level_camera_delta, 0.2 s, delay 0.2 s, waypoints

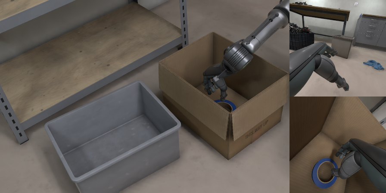R 155 1024 1083, 9 99 -5, -58 9 81, 48, tips 18 23 148, 25 88 149, 5 89 149, -15 89 145, -33 92 130. L 717 842 92, -77 63 12, 40 32 86, 114, tips 18 13 147, 25 -124 148, 5 -124 149, -15 -125 145, -33 -123 122. Camera 1111, -8 68 73, 99 12 0

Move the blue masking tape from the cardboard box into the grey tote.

R499504501500500500499t500500500i500500500r500499500l500499500 L500500500
